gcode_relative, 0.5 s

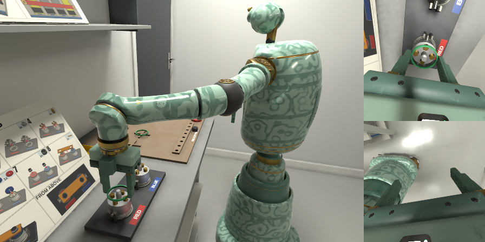R 286 -295 767, 0 0 -100, 28 -96 0, 110. L 273 777 937, 0 0 -100, -97 -26 0, 57. Base. Camera -87 1119 1331, 43 -81 -39, -88 -48 3

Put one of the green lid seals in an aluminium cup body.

T2 G91 G1 X0.9 Y0.2 Z-7.8 A0.0 B0.0 C0.0 S47.0
